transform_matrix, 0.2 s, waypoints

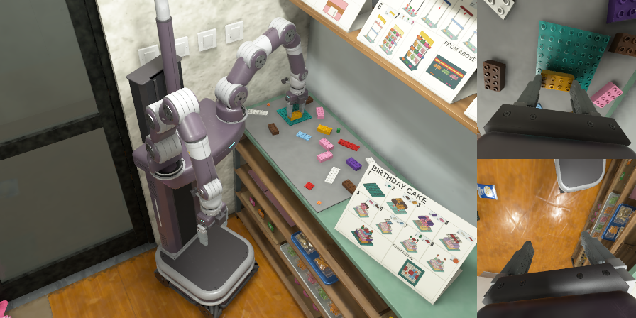R 326 -253 965, 0 0 -100, 0 100 0, 94. L 144 563 875, 0 0 -100, 43 90 0, 56. Base. Camera 977 -924 2231, -44 56 -70, 79 61 -2
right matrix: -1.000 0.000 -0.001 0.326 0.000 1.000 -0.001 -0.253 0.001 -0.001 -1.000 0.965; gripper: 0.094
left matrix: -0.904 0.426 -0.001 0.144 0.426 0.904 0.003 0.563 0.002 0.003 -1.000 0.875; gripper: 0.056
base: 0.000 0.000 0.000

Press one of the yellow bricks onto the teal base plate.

right matrix: -1.000 0.000 -0.001 0.326 0.000 1.000 0.001 -0.254 0.001 0.001 -1.000 0.965
left matrix: -0.905 0.425 0.004 0.144 0.425 0.905 0.001 0.563 -0.003 0.003 -1.000 0.869; gripper: 0.046
base: 0.000 0.000 -0.001
